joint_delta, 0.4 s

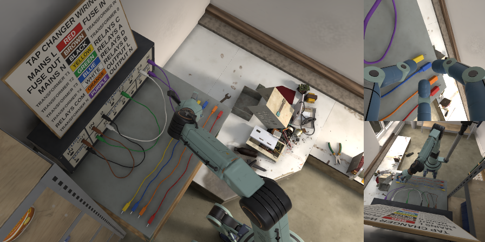R joints 17 5 96 -45 50 146, 498 -293 94, 17 -68 -72, -76 -56 34, 25, tips 0 -20 147, 18 10 147, -18 10 146. Torso joints 20. Base. Camera 298 244 1246, 16 -36 -92, -84 -54 7

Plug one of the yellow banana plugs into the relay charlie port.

R511522493492513538501i500500500m500500500
